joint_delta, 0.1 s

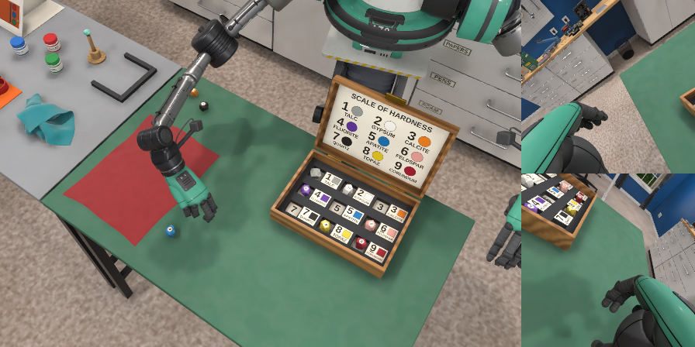R joints 42 39 -24 66 78 -77 -64, 562 -306 65, 0 0 -100, 45 89 0, 46, tips 15 16 124, 24 77 125, 7 77 125, -10 40 66, -21 39 60. L joints 25 51 1 111 55 -86 7, 503 347 233, 1 0 -100, -98 18 -1, 96, tips 15 12 123, 21 -106 124, 4 -106 125, -13 -107 122, -28 -104 102. Torso joints 283. Base. Camera 1065 26 1122, -51 -18 -84, -33 95 0

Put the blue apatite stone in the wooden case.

R533491508424473538533499t500500500i500500500m500500500r500500500l500500500 L500500500499500500500500 B500500500
